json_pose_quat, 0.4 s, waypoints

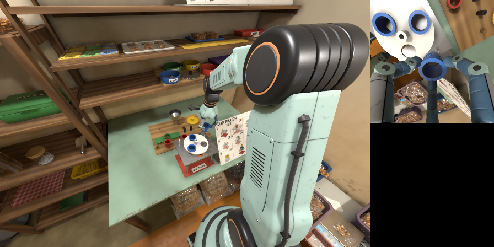R 444 -132 1084, 4 -1 -100, 46 -89 2, 41, tips 0 -28 146, 25 14 146, -24 14 146. Base. Head -24 44. Camera 43 176 1576, 65 -30 -70, -41 -91 0
{"arm": {"position": [0.444, -0.132, 1.084], "rotation": [0.007, 0.971, 0.238, 0.017], "gripper": 0.041, "thumb": [0.000, -0.028, 0.146], "index": [0.025, 0.014, 0.146], "middle": [-0.024, 0.014, 0.146]}, "base": [0.000, 0.000, 0.000], "head": [-0.425, 0.769]}

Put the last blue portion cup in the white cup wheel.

{"arm": {"position": [0.392, -0.101, 1.052], "rotation": [-0.003, 0.965, 0.264, -0.001], "gripper": 0.026, "thumb": [0.000, -0.016, 0.142], "index": [0.010, 0.006, 0.140], "middle": [-0.009, 0.005, 0.139]}, "head": [-0.423, 0.769]}
